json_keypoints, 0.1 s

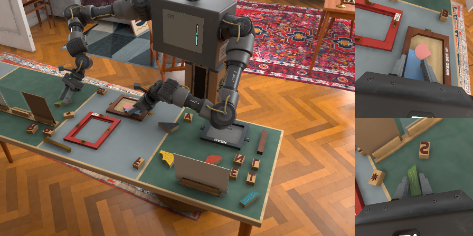R 533 -430 29, 68 -16 -72, -24 -97 0, 30. L 414 -91 34, 14 -72 -68, -98 -19 0, 42. Base. Camera 1334 754 959, -66 -43 -62, -55 84 0
{"right": {"points": [452.0, -409.9, 114.9, 539.0, -405.6, 28.7, 527.2, -453.8, 28.6]}, "left": {"points": [397.5, -4.2, 115.5, 383.2, -96.4, 33.8, 444.6, -84.8, 33.9]}, "base": [0.0, 0.0, 0.000]}

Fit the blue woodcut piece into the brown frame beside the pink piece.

{"right": {"points": [452.3, -409.4, 114.4, 537.8, -411.0, 28.2, 528.9, -447.3, 28.2]}, "left": {"points": [397.7, -4.4, 115.6, 380.3, -97.0, 33.7, 448.1, -84.1, 33.8]}}
